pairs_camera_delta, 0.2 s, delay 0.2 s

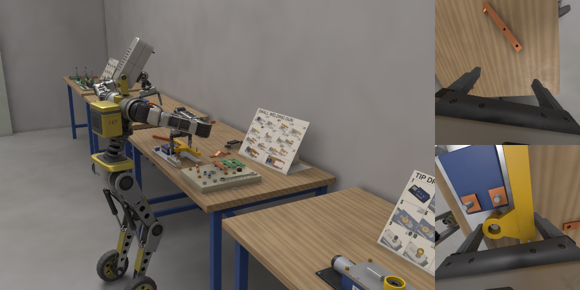R -211 16 2439, 0 95 31, 86 -16 49, 101. L -440 -265 2840, 25 93 27, -97 24 8, 110. Base. Camera 1664, 0 -95 -30

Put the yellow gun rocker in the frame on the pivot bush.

R: position x=+0 y=+21 z=+7 rotation rx=+0.6 ry=+0.0 rz=+0.0 grip=-10 | L: position x=+0 y=+0 z=+0 | base forward=+0 left=+0 turn_left=+0.0
